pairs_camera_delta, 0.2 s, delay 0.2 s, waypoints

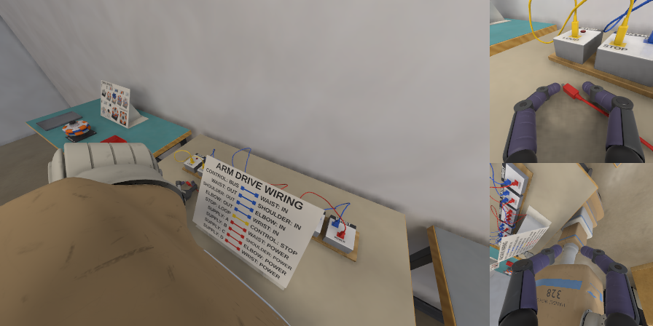R 423 259 85, -39 56 73, 8 81 -58, 28, tips 0 -23 146, 0 22 146. L -309 109 881, -6 -40 91, 100 -4 4, 34, tips 0 25 146, 0 -25 147. Base. Head 50 44. Camera 1527, 0 -72 -69

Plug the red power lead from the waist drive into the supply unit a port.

R: position x=-1 y=+0 z=+0 rotation rx=+0.7 ry=-0.4 rz=+0.1 grip=-1 thumb thumb_x=+0 thumb_y=+0 thumb_z=+0 | L: position x=-1 y=+6 z=+8 rotation rx=-0.2 ry=-0.1 rz=-0.1 grip=-13 thumb thumb_x=+0 thumb_y=-5 thumb_z=+0 index index_x=+0 index_y=+6 index_z=+0 | base forward=+0 left=+0 turn_left=+0.0 | head pan=-0.2 tilt=+0.0
